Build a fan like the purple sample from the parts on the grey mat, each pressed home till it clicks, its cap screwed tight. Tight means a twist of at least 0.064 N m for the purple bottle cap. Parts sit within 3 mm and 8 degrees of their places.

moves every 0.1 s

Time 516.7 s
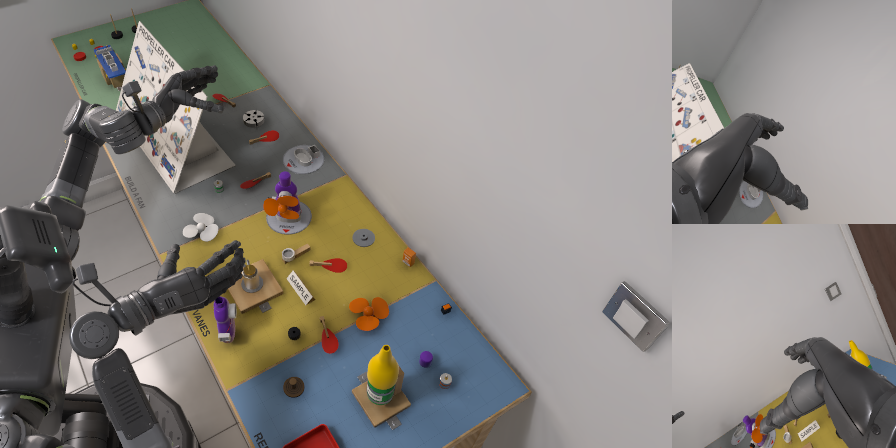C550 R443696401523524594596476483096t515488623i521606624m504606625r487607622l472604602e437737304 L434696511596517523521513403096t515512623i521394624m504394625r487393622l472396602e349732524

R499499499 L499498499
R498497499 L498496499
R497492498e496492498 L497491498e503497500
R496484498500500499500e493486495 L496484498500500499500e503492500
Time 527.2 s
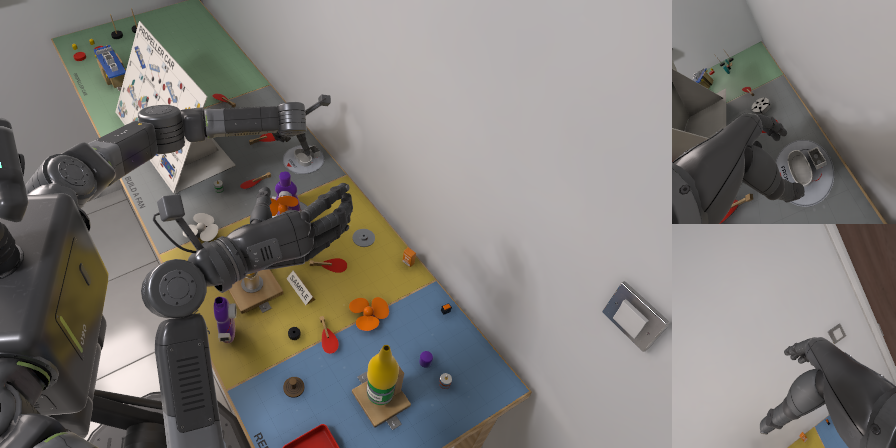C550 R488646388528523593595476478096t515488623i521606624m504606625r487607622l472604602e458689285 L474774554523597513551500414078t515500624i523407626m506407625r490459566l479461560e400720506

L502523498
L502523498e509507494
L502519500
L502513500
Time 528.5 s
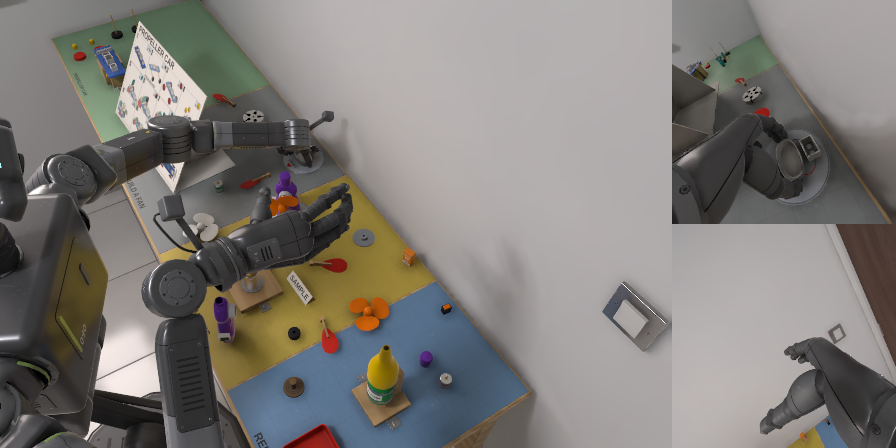C550 R488646388528523593595476478096t515488623i521606624m504606625r487607622l472604602e458689285 L476785554522597513552500415068t515494624i523411626m507412625r490459566l479461560e404724502

Lt500495500i500504500m500505500
Lt500495500i500504500m500505500
Lt499500500i500504500m500505500
Li500499500m499500500
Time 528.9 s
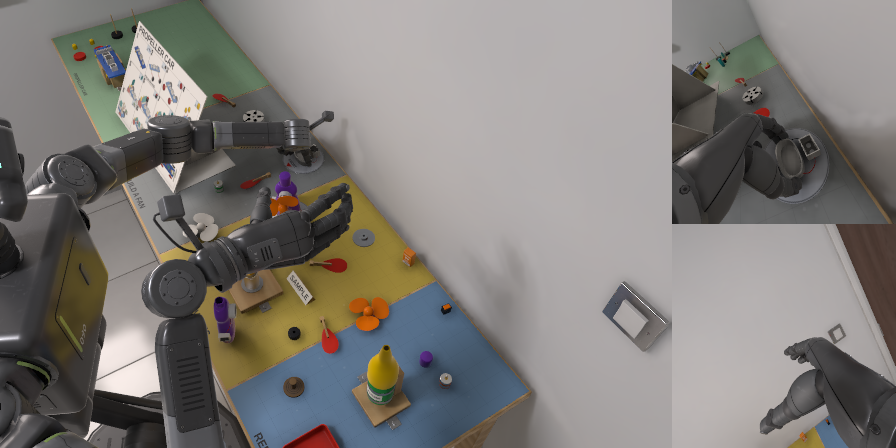C550 R488646388528523593595476478096t515488623i521606624m504606625r487607622l472604602e458689285 L476785554522597513552500415061t515492624i523416626m507417626r490459566l479461560e404724502

Lt500492500i500501500m500502500r500500499
Lt501484499i500505500m500505499r500500497l500500498
Lt502480498i500508499m500509498
Lt501483498i499509499r500500497l501500497
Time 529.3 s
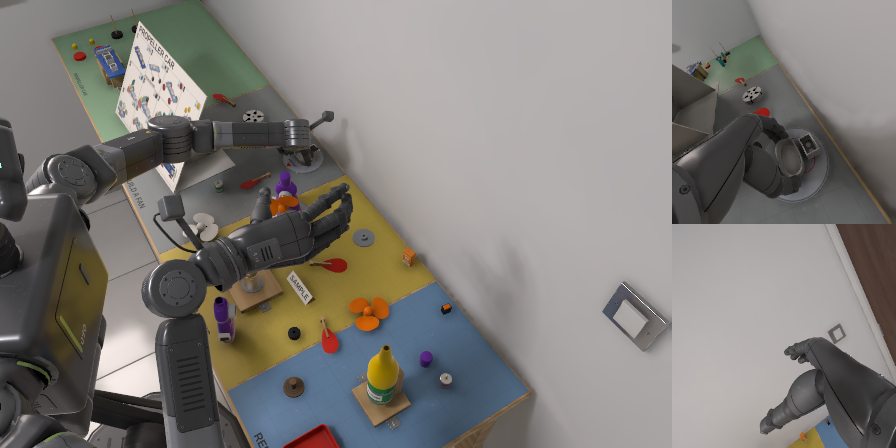C550 R488646388528523593595476478096t515488623i521606624m504606625r487607622l472604602e458689285 L476785554522597513552500415058t515489624i524416625m506417625r490459564l479461558e404724502

L500496499t501482498i499510499m500510498r500500497
L500491499r500500497l501499497
L500482499r500500497
L499474499
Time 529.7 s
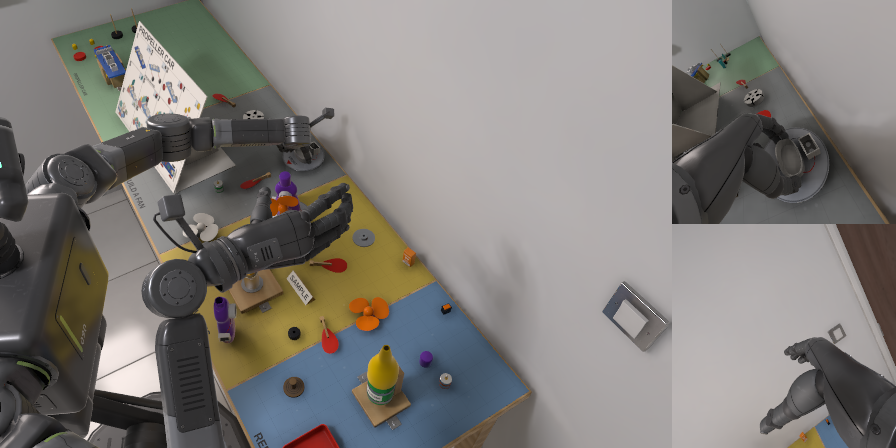C550 R488646388528523593595476478096t515488623i521606624m504606625r487607622l472604602e458689285 L476782554522597513552500415058t515489624i524416625m506417625r490460560l479460554e404723503

L498472499i499509500r500499497l500500498
L498475500
L499485499
Lr499499498l500499498
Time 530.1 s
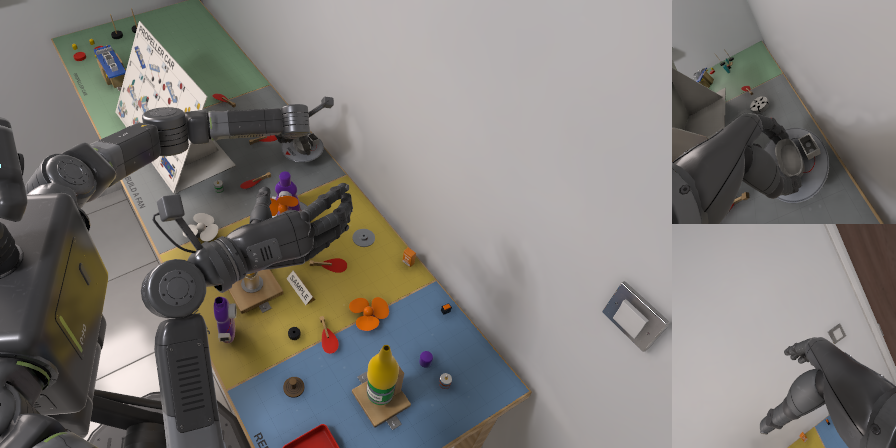C550 R488646388528523593595476478096t515488623i521606624m504606625r487607622l472604602e458689285 L476774554522597513552500415058t515489624i524416626m506417625r490459558l479460553e402720505

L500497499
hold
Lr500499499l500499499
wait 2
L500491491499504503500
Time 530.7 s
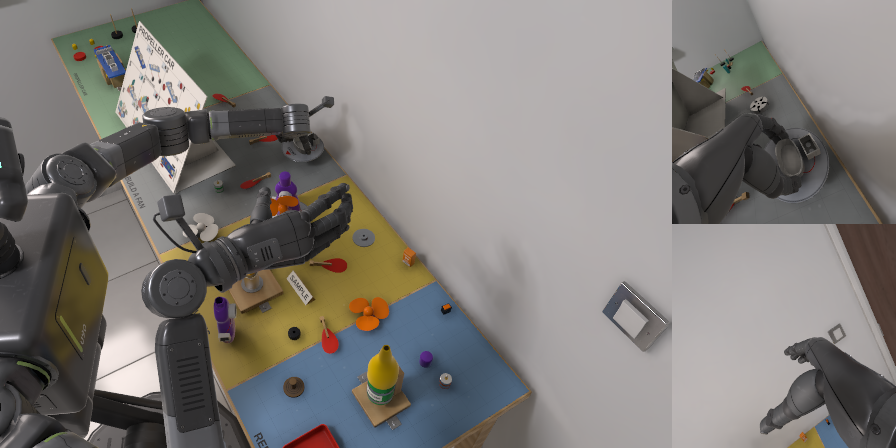C550 R488646388528523593595476478096t515488623i521606624m504606625r487607622l472604602e458689285 L476774554522597513552500415058t515489624i524416626m506417625r490457556l478458551e402720505

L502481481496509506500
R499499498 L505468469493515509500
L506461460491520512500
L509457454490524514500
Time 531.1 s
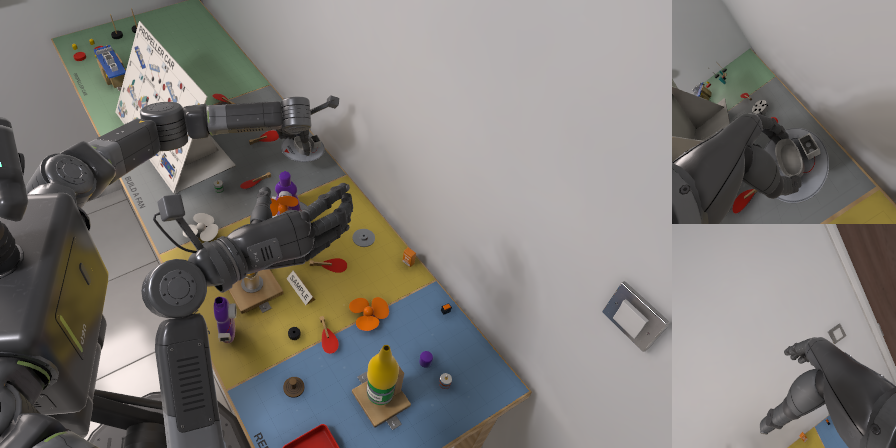C550 R488646388528523593595476478096t515488623i521606624m504606625r487607622l472604602e458689285 L477765544513599503537498407058t515489624i524416626m506417625r490457556l478458551e402717506

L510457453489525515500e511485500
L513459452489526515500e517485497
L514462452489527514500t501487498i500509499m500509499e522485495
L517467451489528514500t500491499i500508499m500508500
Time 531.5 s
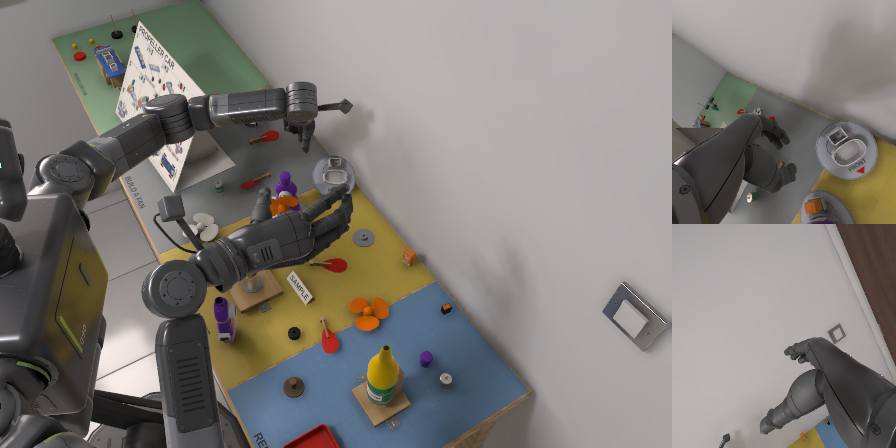C550 R488646388528523593595476478096t515488623i521606624m504606625r487607622l472604602e458689285 L481750526492599489505489401029t516471622i523426625m506428623r490457556l478458551e407711505

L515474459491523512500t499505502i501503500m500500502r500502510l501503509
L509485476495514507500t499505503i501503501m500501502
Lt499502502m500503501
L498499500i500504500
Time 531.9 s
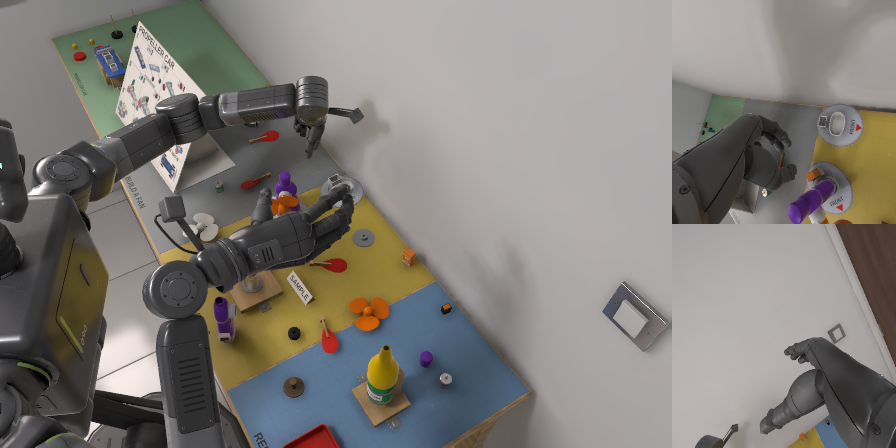C550 R488646387528523593595476478096t515488623i521606624m504606625r487607622l472604602e458689285 L484743515478596484486481403025t515472625i524432626m506432625r490459565l479461559e414709503

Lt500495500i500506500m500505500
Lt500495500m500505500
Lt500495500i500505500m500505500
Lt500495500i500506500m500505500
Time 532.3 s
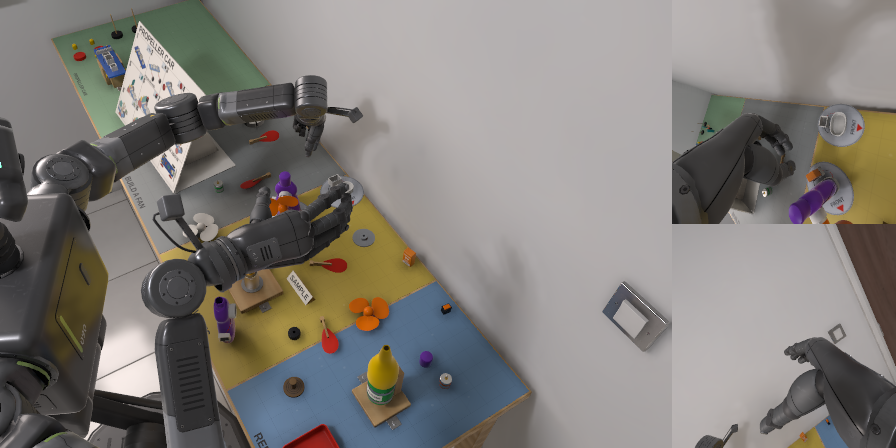C550 R488646388528524593595476478096t515488623i521606624m504606625r487607622l472604602e458689285 L484743515479596484486481403013t515466625i524438626m506438625r490459566l479461560e414709503

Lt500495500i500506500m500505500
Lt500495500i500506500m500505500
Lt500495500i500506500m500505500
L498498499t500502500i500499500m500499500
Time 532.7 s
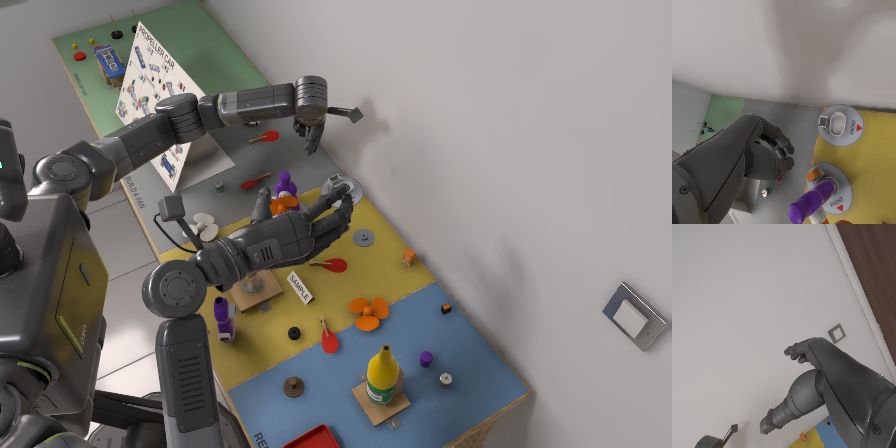C550 R488646388528523593595476478096t515488623i521606624m504606625r487607622l472604602e458689285 L484743515479596484486481403002t515461625i524444626m506444625r490459566l479461560e414709503

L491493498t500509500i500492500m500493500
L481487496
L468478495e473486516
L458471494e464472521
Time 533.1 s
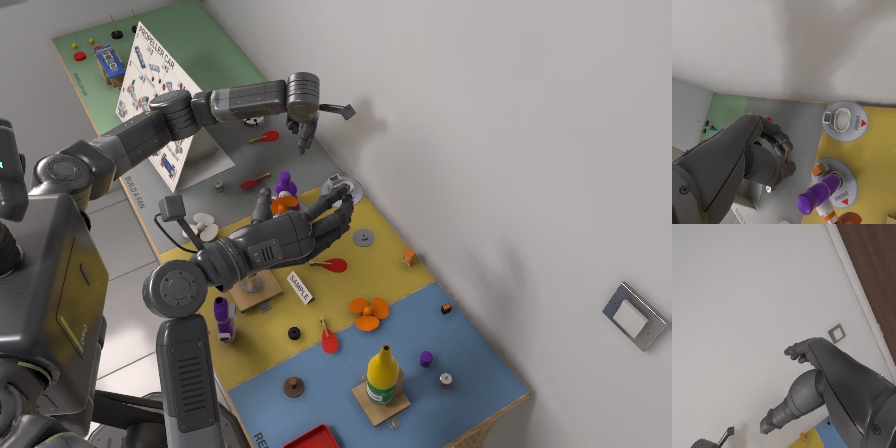C550 R488646388528523593595476478096t515488623i521606624m504606625r487607622l472604602e458689285 L478740514479597484486481403016t515469625i524438626m506438625r490459566l479461560e408707506

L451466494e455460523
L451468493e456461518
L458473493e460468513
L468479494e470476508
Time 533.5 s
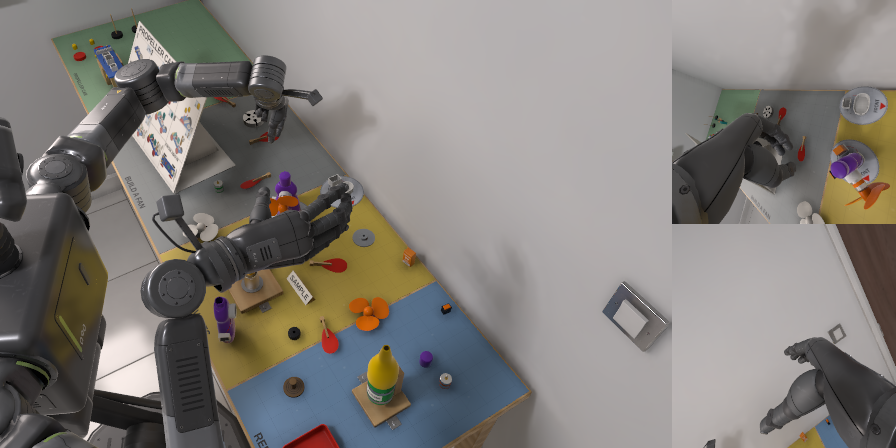C550 R488646388528523593595476478096t515488623i521606624m504606625r487607622l472604602e458688285 L461728512479597485486482403017t515469625i524437626m506437625r490459566l479461560e392693513

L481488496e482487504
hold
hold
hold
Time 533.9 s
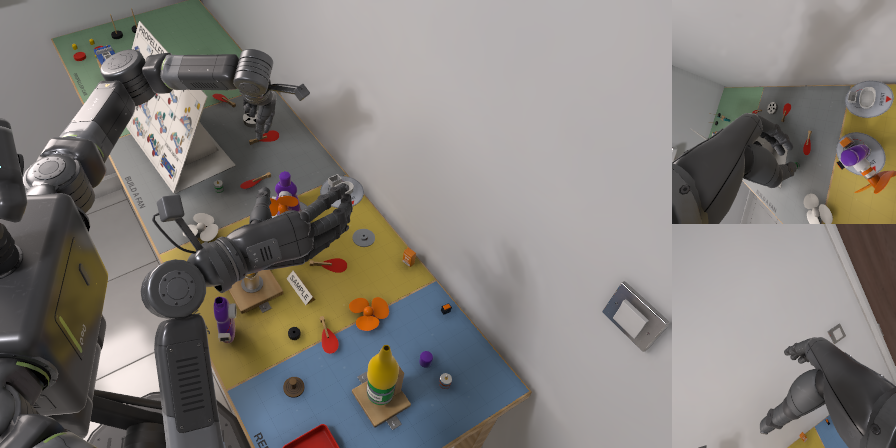C550 R488646388528523593595476478096t515488623i521606624m504606625r487607622l472604602e458689285 L456725512479597484486481403017t515469625i524437626m506437625r490459566l479461560e388690514

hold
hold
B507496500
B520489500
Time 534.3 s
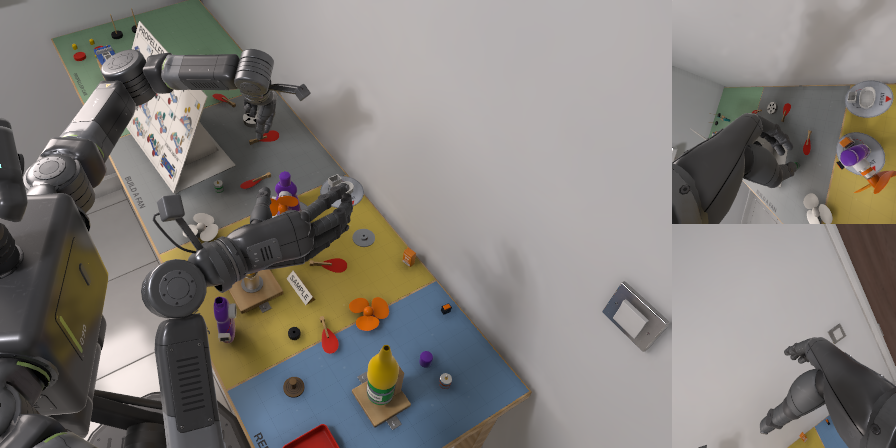C550 R488646388528524593595476478096t515488623i521606624m504606625r487607622l472604602e458689285 L456725512479596484486481403017t515469625i524437626m506437625r490459566l479461560e389690514

B534481499
B544476499
B546474499
B543476499
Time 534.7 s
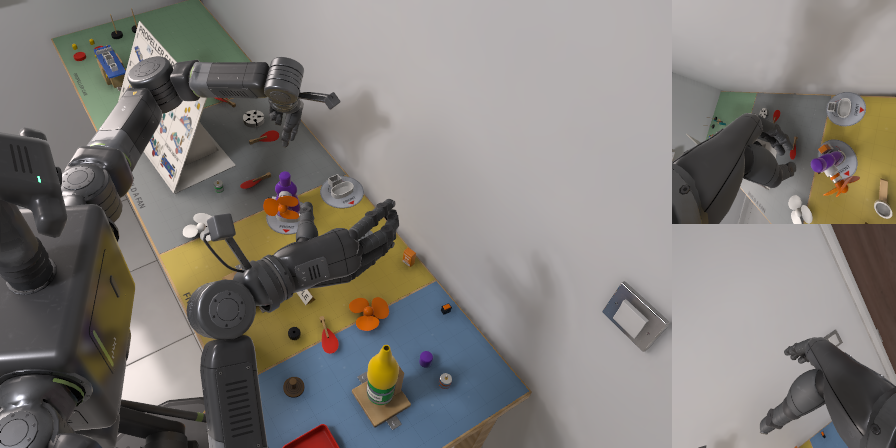C550 R507647379528523593595477477096t515488623i521606624m504606625r487607622l472604602e474689277 L475725503479596484486481403017t515469625i524437626m506437625r490459566l479461560e407690506

B532482499
B517491499
hold
hold
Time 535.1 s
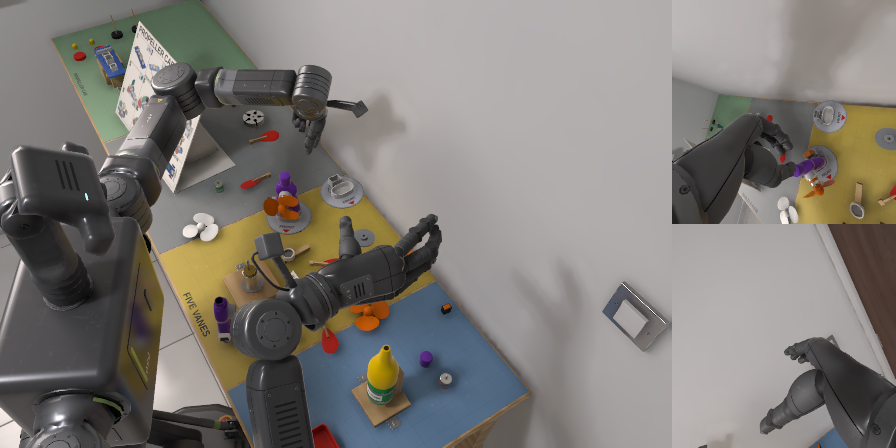C550 R516647374528523593595476478096t515488623i521606624m504606625r487607622l472604602e484688273 L485725499479596485485481403017t515469625i524437626m506437625r490459566l479461560e415690502

hold
hold
hold
hold
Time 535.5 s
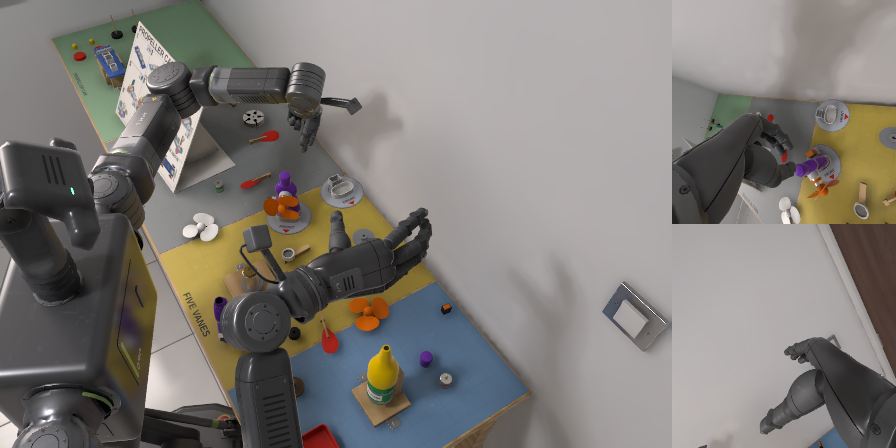C550 R514646376528524593594476477096t515488623i521606624m504606625r487607622l472604602e484689274 L483725500479596484485481403017t515469625i524437626m506437625r490459566l479461560e415690503

hold
hold
hold
hold
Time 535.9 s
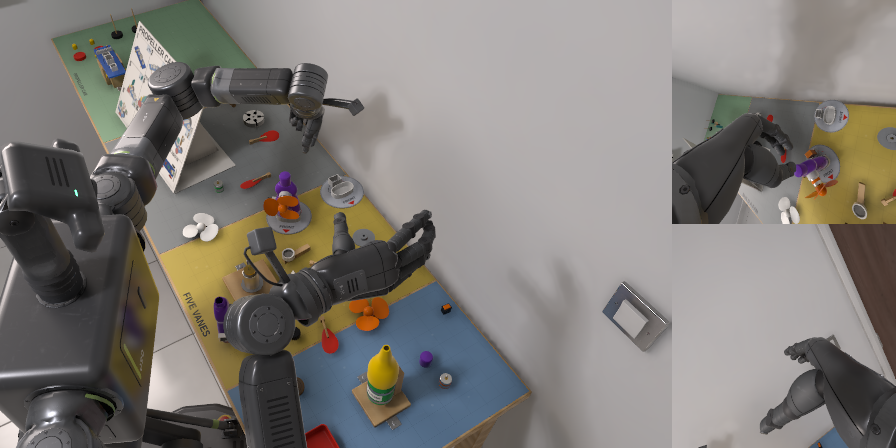C550 R514646376528523593594476477096t515488623i521606624m504606625r487607622l472604602e484689274 L483725500479596484485481403017t515469625i524437626m506437625r490459566l479461560e415690502

hold
L501498499500504500500t500503500i500497500m500497500
L502497501501509499500t500502500i500498500m500498500
L503498504501516498500t500507500i500494500m500493500
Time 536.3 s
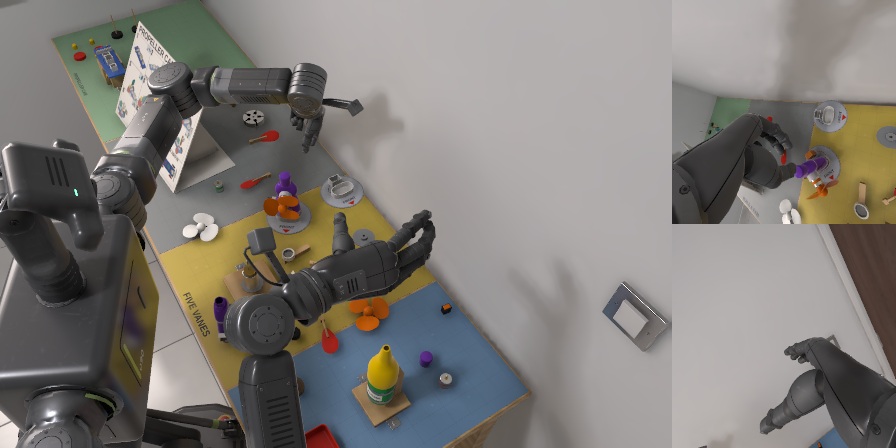C550 R515646375528523593594476477096t515488623i521606624m504606625r487607622l472604602e484689273 L484725500478597485481481404020t515471625i524435626m506435625r490459566l479461560e415690503

L504499506502522498500t500501500i500499500m500499500
L505502507502528497500t500506500i500494500m500494500
L507504508502531497500t500501500i500499500m500499500
L507506508502531497500t500506500i500494500m500494500
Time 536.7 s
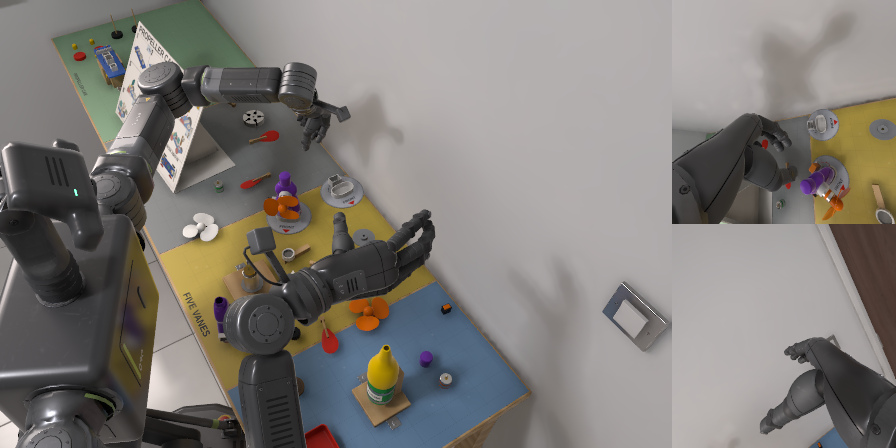C550 R515646376528523593594476477096t515488623i521606624m504606625r487607622l472604602e484689274 L486726503478597493454484413029t515475625i524431626m506431625r490459566l479461560e409691503

L507508508502532497500t500501500i500499500m500499500
L507509508502531497500t500506500i500494500m500494500
L507510509502532496500t500501500i500499500m500499500
L506512509502531496500t500506500i500494500m500494500
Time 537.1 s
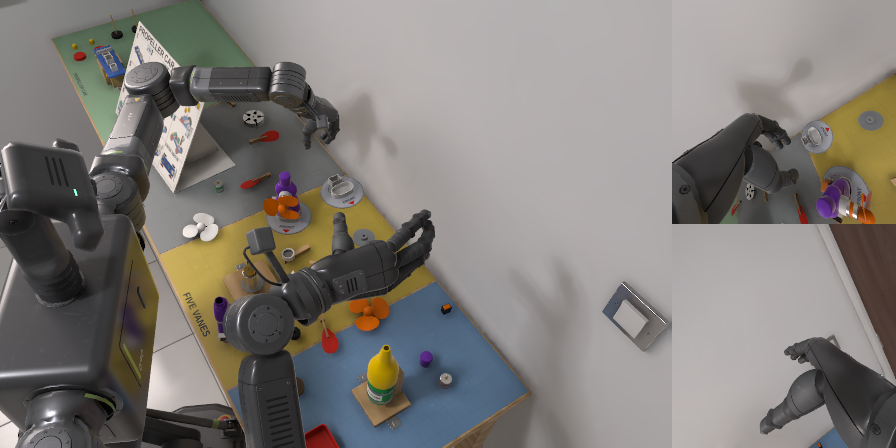C550 R514646376528523593594476477096t515488623i521606624m504606625r487607622l472604602e484689273 L489730507482598506419488442039t515480625i524426626m507426625r490459566l479461560e401691504

L506513509502532496500t500510500i500490500m500491500
L506514509502531497500t500515500i500485500m500485500
L507515509502532497500t500517500i500484500m500484500
L507518509502532497500t500513499i500489499m500488499
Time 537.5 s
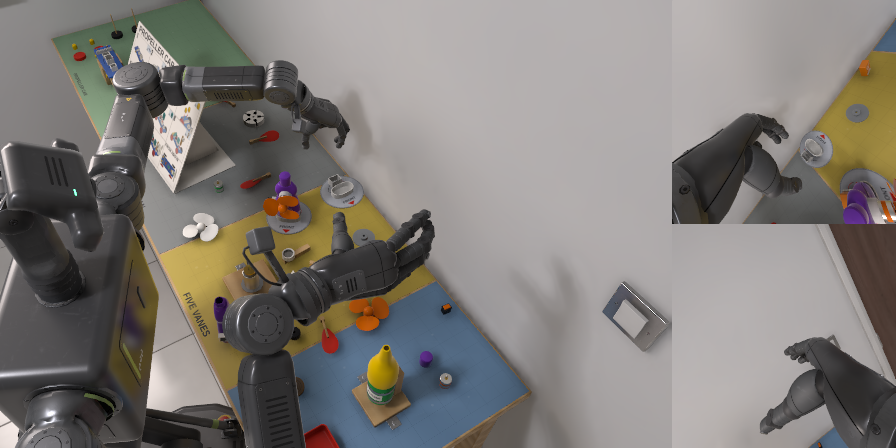C550 R514646376528523593594476477096t515488623i521606624m504606625r487607622l472604602e484689273 L492736511490599514402493480069t515495625i524411626m507411626r490459566l479461560e396691504

L506518510502532496500
L506520510502531496500m500498500
L506521510503532497500t500501500
L506524510503532497500
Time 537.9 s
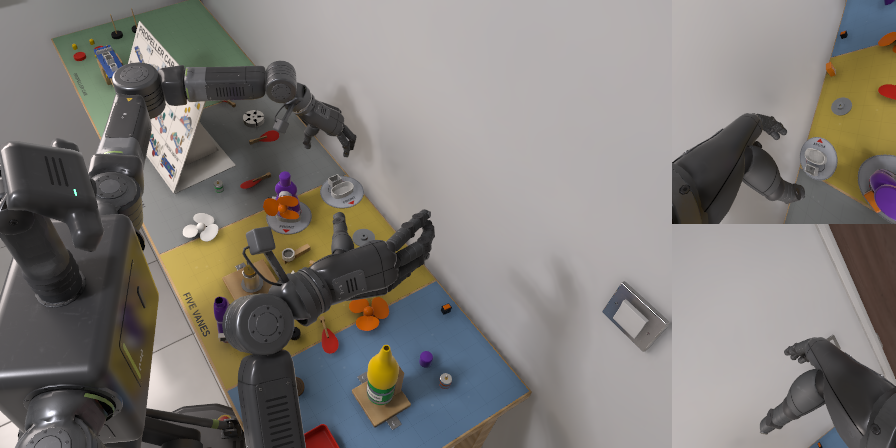C550 R514646376528523593594476477096t515488623i521606624m504606625r487607622l472604602e484689273 L495744516501598518402497521082t515502624i524405625m507405625r490459566l479461560e395691504

L507525510503532497500
L507529510502532497500
L507532509502532497500
L506537510502533497500
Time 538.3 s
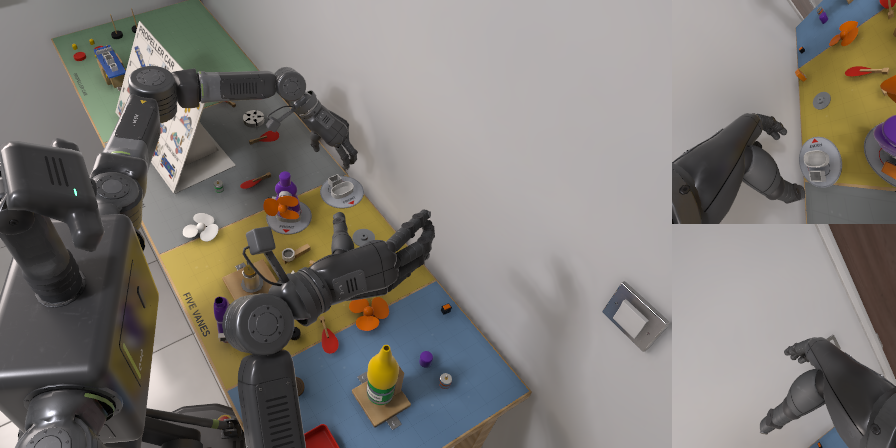C550 R514646376528523593594476477096t515488623i521606624m504606625r487607622l472604602e484689273 L498753519510598518416499554082t515502624i524405625m507405625r490459566l479461560e403694504

L506541509502532497500e538514495
L505539507502526497500
L504531505502519497500
L501518502501510498500
